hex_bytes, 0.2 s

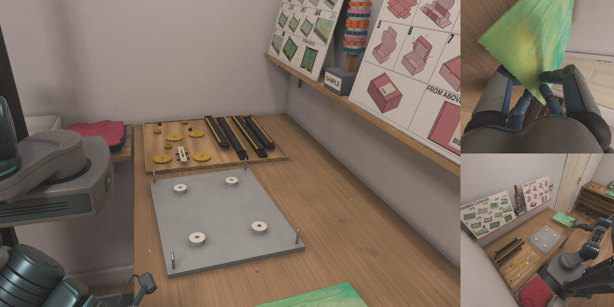R -28 465 266, 82 53 -20, 20 -59 -78, 15, tips 0 -15 151, 18 0 153, 0 19 155, -11 0 156. Base. Camera 520, 0 44 90, 100 -1 0

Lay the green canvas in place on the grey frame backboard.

8ED8EB7447C582C802FFF800800800800800800800800800800800800800800800
